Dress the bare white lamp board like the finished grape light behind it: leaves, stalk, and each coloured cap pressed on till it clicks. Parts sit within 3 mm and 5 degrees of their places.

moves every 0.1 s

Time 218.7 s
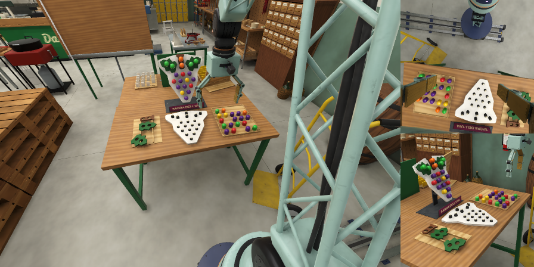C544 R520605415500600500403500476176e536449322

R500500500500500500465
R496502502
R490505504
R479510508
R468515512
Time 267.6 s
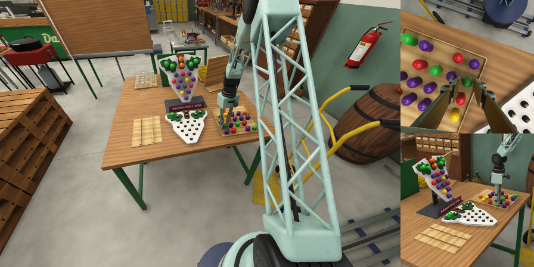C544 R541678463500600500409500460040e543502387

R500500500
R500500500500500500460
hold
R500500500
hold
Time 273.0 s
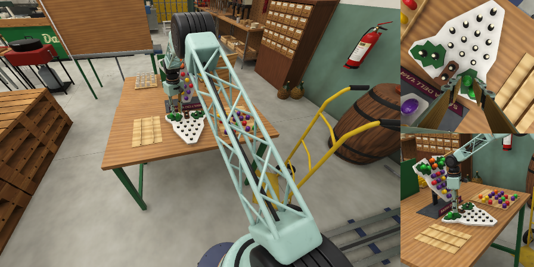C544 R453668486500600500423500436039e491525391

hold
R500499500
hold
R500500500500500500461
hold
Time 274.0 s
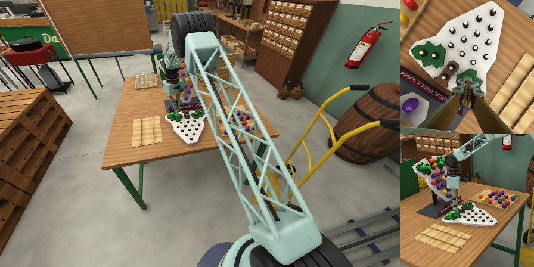C544 R453667486500600500423500436000e491525391

R500509500
R500513500
R500515500
R500517500
hold
hold
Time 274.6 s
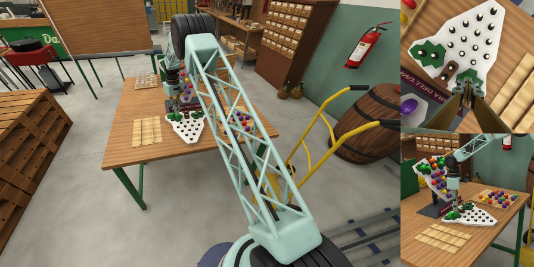C544 R453669487500600500423500436000e491526392

R500503500
R501492500500501500534
R507489499500503500500
R516490497500505500500
R529497495500506500500
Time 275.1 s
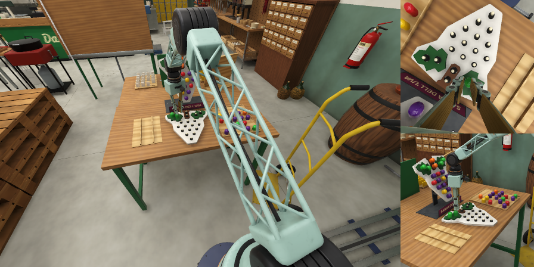C544 R457665485500600500420500440029e493523390

R541499494500508500500
R549498492500509501500
R552499492500509500500
R554499491499509500500
R554499492499509499500
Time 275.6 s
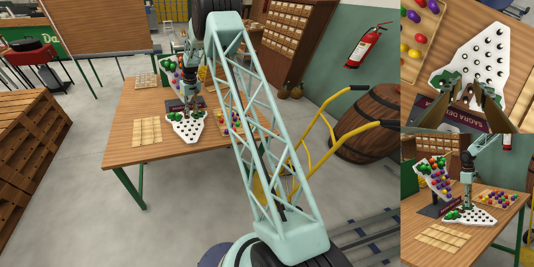C544 R483665481499600501412500453040e508512389

R554500491499509499500
R553500491499509499500
R554500491499509499500
R554500492499509499500
R554499491499509499500
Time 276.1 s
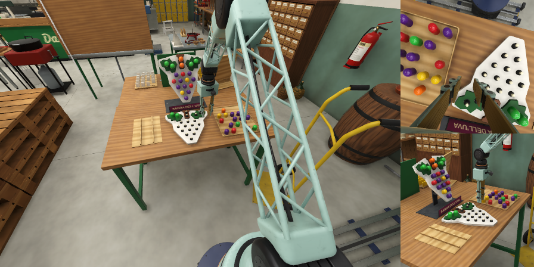C544 R508665477499600501406499467040e524505388

R553500492499509499500
R553501491499509499500
R554499491499509499500
R554499491500509499500
R553500492500509498500
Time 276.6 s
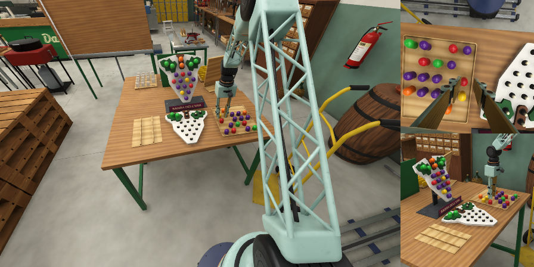C544 R539665473499600501401499484040e541500386

R553502491499509498500
R552502492499509499500
R549504492499509499500
R543505493500508499500
R532507496500507498500
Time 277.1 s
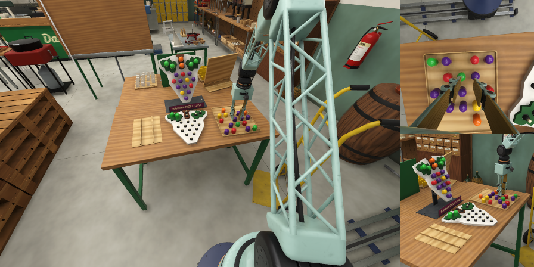C544 R564667469499600500400499500040e557499385

R521508497500505498500
R509509499500503499500
R503509499
R500507500
R499504500
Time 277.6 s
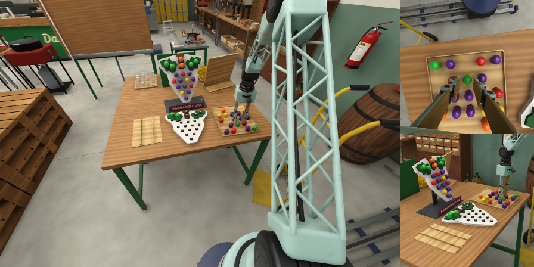C544 R568671468499600500400499504040e560501386

R499501500500500499500
hold
hold
hold
R500506500
R500513501
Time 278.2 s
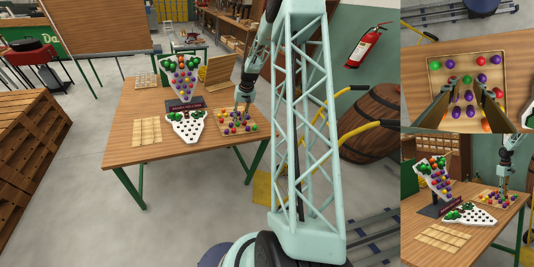C544 R568672468500600500400500504040e560502387

R500516501
R500513500
R500508499
R500505500
hold
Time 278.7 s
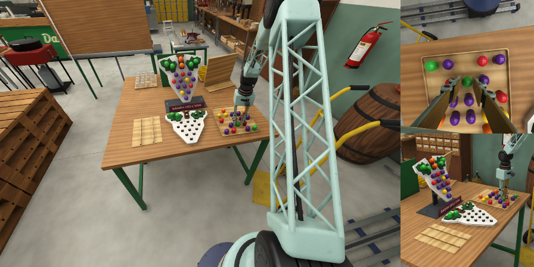C544 R568678468500600500400500504040e560505389

R500500500500500500460
hold
hold
hold
hold
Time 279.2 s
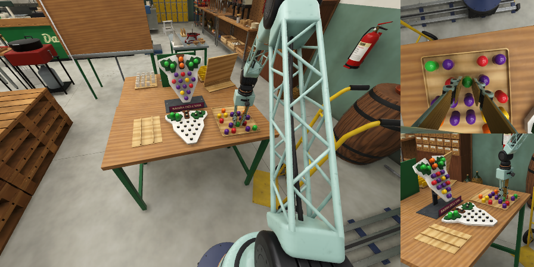C544 R568678468500600500400500504032e560505389

hold
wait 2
R500489500
R499478501
R493470502
R485470505
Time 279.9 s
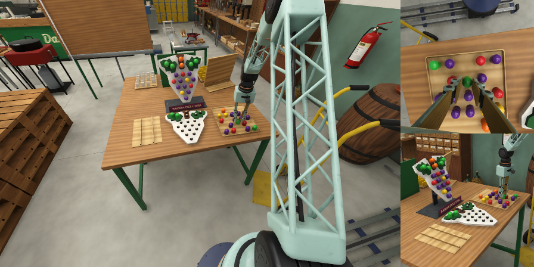C544 R567672469500600501400500504032e559501386

R472472509
R461476512499501500500
R452484515
R448490516
R447496517
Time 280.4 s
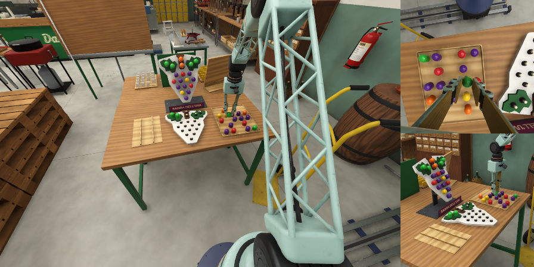C544 R547659475501600499400501505032e546499385

R447499517
R448500517501501501500
R447501517
R447501517
R448501516
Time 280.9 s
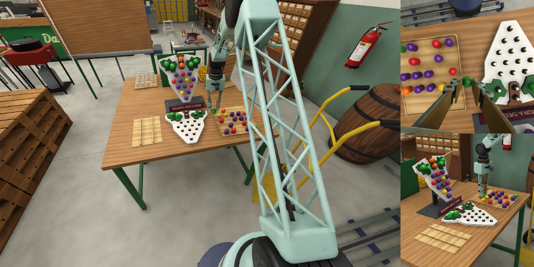C544 R519659483501600499400501506032e530505389

R448501516501501501500
R448501517
R452503515
R459504513
R470504509
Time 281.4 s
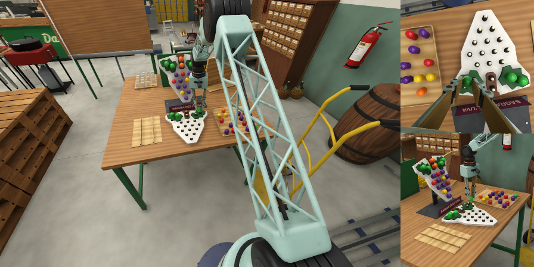C544 R496660490502600499400502507032e515515393

R480505507501501502500
R490507503
R497509501
R501507500
R501504500
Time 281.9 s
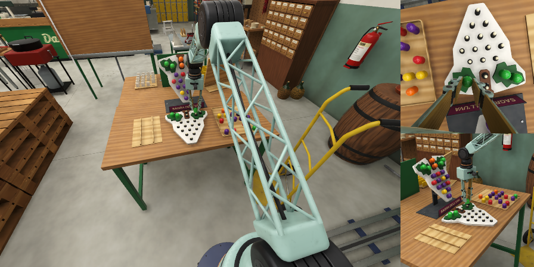C544 R488663493500600500400500508032e512519394

R500501500
hold
hold
hold
R500508500
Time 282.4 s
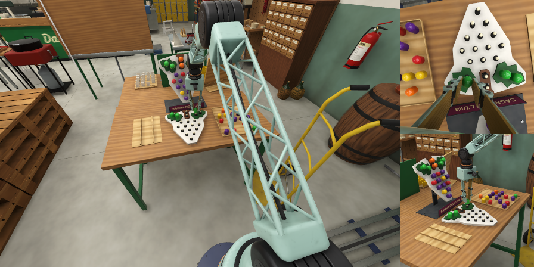C544 R488664493500600500400500508032e512519394

R500515500
R500520500
R501517500
R500511500
R500506500501500500510
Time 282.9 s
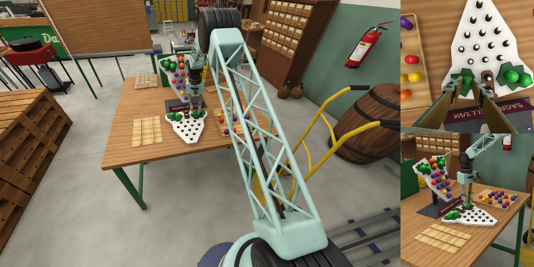C544 R488672493500600499400500508032e512524396

R500501500501500500507
hold
hold
hold
hold
hold
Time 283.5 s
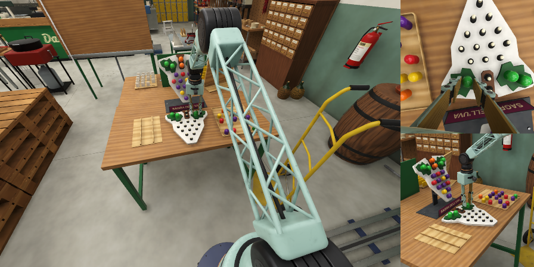C544 R488672493500600500400500508039e512523396

R500492500
R500486500
R500486500
R500494500
hold
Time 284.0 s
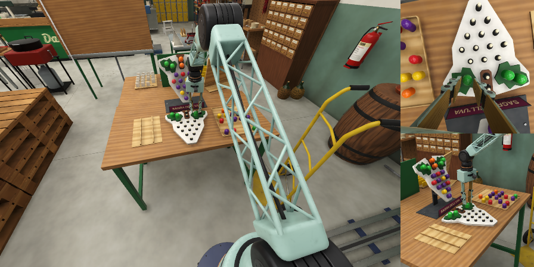C544 R488667493500600500400500508039e512521395

R500499500500500500461
hold
hold
hold
hold
